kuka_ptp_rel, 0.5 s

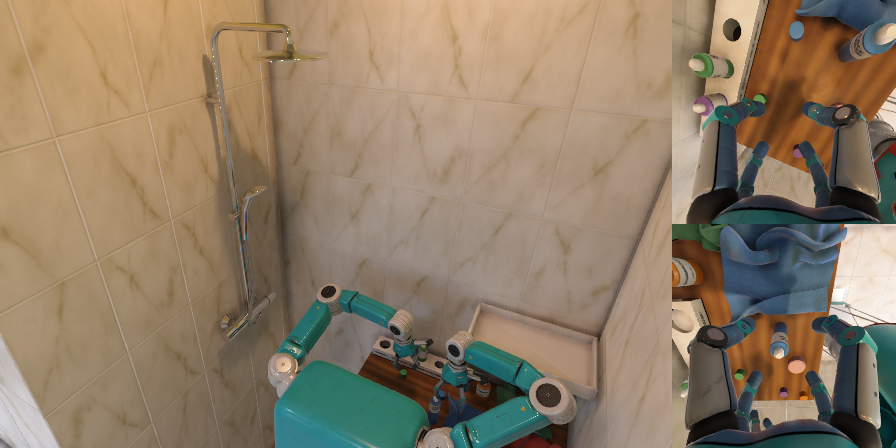R joints 139 80 -107 134 -53 78 114, 302 -230 189, 0 0 -100, -71 70 0, 81, tips 0 -47 123, 47 0 123, 0 47 123, -47 0 123. L joints 109 26 -65 102 -85 92 -12, 370 -47 173, 20 -10 -97, -40 -92 1, 57, tips 0 35 123, 35 0 123, 0 -35 123, -35 0 123. Torso joints 332. Base. Camera -703 -368 1357, 76 43 -49, 50 -87 0

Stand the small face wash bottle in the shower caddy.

R: GRIP(81.4)
L: PTP_REL {A1 0.18, A2 0.35, A3 0.44, A4 2.69, A5 0.18, A6 -0.31, A7 4.22}
